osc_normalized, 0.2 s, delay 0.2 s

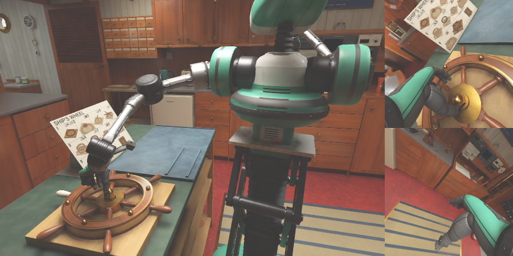R 595 14 471, 0 0 -100, 100 0 0, 96, tips 15 -12 123, 21 106 124, 4 106 125, -13 107 122, -28 104 102. L -399 513 90, 1 0 -100, -36 -93 0, 68, tips 12 -4 124, 24 -87 126, 6 -87 126, -10 -41 65, -21 -39 59. Base. Camera -876 -69 558, 85 40 -34, 42 -91 -2

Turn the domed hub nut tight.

[0.000, 0.000, 0.000, 0.000, 0.000, 0.000, -1.00, 0.000, 0.000, 0.000, 0.000, 0.000, 0.000, 0.000, 0.000, 0.000, 0.000, 0.000, 0.000, 0.000, 0.000, 0.000, -0.004, 0.033, -0.002, 0.000, 0.000, 0.000, -0.34, 0.004, -0.006, -0.001, 0.000, 0.000, 0.000, 0.000, 0.000, 0.000, 0.000, 0.000, 0.000, 0.000, 0.000, 0.000, 0.000, 0.000, 0.000]
